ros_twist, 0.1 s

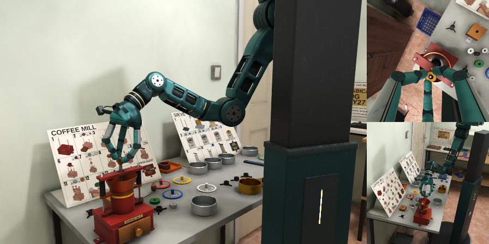R 54 521 237, -10 26 -96, 40 -87 -28, 17, tips 0 -10 148, 17 10 152, -17 10 152. Base. Camera -766 576 481, 94 -29 -18, -30 -95 -2

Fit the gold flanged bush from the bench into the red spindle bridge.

twist: {linear: {x: 0.003, y: -0.003, z: -0.061}, angular: {x: 0.00, y: 0.00, z: 0.00}}
gripper: {position: 0.002}
thumb: {thumb_x: 0.000, thumb_y: 0.000, thumb_z: 0.000}
index: {index_x: 0.000, index_y: 0.000, index_z: 0.000}
middle: {middle_x: 0.000, middle_y: 0.000, middle_z: 0.000}
cmd_vel: {linear: {x: 0.000, y: 0.000}, angular: {z: 0.00}}
